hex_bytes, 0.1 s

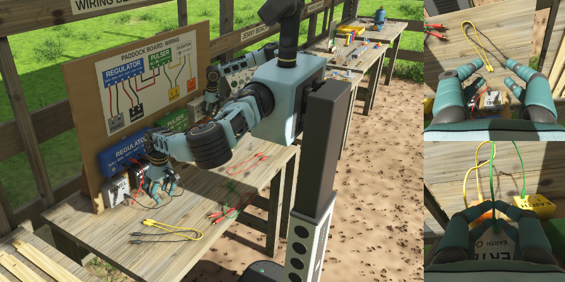R -18 785 1660, -5 100 5, -65 1 -76, 0, tips 19 -9 130, 19 7 130, -19 11 131, -19 -10 131. L -186 756 976, -5 100 4, -70 0 -72, 35, tips 19 26 131, 19 -26 131, -19 -26 131, -19 26 131. Base. Camera 992, -1 49 87, 100 2 0

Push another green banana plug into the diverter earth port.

7DF8057FE800800800FFF8008008008008008008008008008008008008087FF7FD800800800AE6800800800800800800800800800800800800800800800
